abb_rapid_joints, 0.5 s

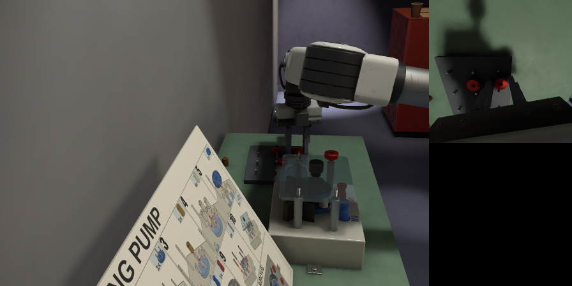R joints -11 102 100 101 79 78 -12, 642 -317 879, -1 1 -100, -97 -26 1, 33. Torso joints 622. Base. Camera 645 715 1348, 19 -90 -40, -98 -18 -5
MoveAbsJ [-11.0,102.2,100.3,100.6,79.1,78.2,-12.3], vmax, fine, tool0;
g_MoveTo 33.2;
Set_torso [621.6];
Set_base [0.0,0.0,0.0];

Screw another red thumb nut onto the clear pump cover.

MoveAbsJ [-11.0,102.0,100.4,100.8,79.4,78.0,-12.0], vmax, fine, tool0;
g_MoveTo 0.2;
Set_base [0.1,0.0,0.0];
